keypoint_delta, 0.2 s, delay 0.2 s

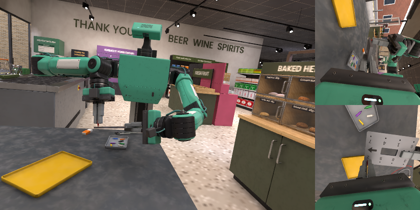R -199 205 658, 13 94 -32, 97 -19 -16, 5. L -81 210 632, -87 25 43, -11 -94 31, 6. Camera 343, 2 18 98, 99 -11 0

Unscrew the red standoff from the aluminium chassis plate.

R499498501509492483492506517 L501500500501506498499495502
